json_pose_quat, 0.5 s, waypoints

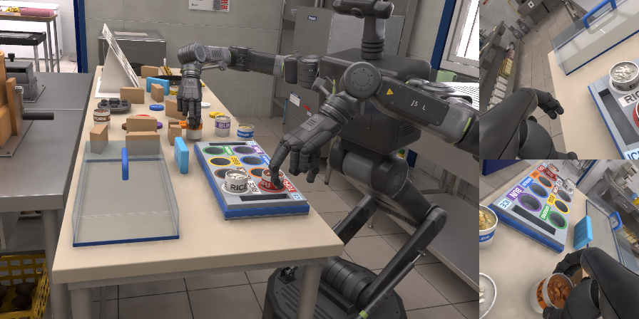R 447 -333 59, -1 0 -100, 50 87 0, 44, tips 15 16 124, 24 75 125, 6 75 125, -10 40 61, -21 40 55. L 547 242 119, 0 0 -100, -98 19 0, 60, tips 16 -9 125, 24 -84 126, 7 -84 126, -10 -41 65, -22 -40 57. Base. Camera 1100 784 457, -56 -74 -37, -81 58 8
{"right": {"position": [0.447, -0.333, 0.059], "rotation": [0.005, -0.258, -0.966, -0.001], "gripper": 0.044, "thumb": [0.015, 0.016, 0.124], "index": [0.024, 0.075, 0.125], "middle": [0.006, 0.075, 0.125], "ring": [-0.010, 0.040, 0.061], "little": [-0.021, 0.040, 0.055]}, "left": {"position": [0.547, 0.242, 0.119], "rotation": [0.001, 0.635, -0.773, 0.000], "gripper": 0.060, "thumb": [0.016, -0.009, 0.125], "index": [0.024, -0.084, 0.126], "middle": [0.007, -0.084, 0.126], "ring": [-0.010, -0.041, 0.065], "little": [-0.022, -0.040, 0.057]}, "base": [0.000, 0.000, 0.000]}

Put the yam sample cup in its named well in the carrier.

{"right": {"position": [0.450, -0.290, 0.149], "rotation": [0.003, -0.313, -0.950, -0.002], "gripper": 0.030, "thumb": [0.017, 0.043, 0.118], "index": [0.023, 0.061, 0.122], "middle": [0.006, 0.062, 0.121], "ring": [-0.010, 0.041, 0.057], "little": [-0.022, 0.042, 0.051]}, "left": {"position": [0.596, 0.354, 0.122], "rotation": [-0.003, 0.683, -0.730, 0.001], "little": [-0.021, -0.040, 0.059]}}
